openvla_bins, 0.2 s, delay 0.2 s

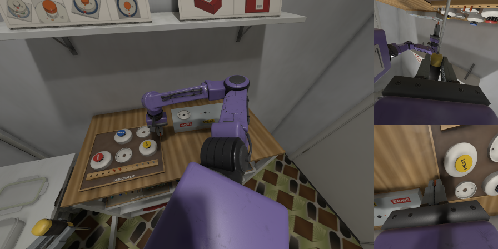R -144 41 672, -1 66 75, -98 15 -15, 7. L -344 289 349, 46 -63 62, -89 -34 30, 29. Base. Head -62 49. Camera 647, 0 -66 -76

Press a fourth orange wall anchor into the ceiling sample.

158 111 143 128 128 130 0 128 128 128 128 128 128 0 128 128 128 128 128
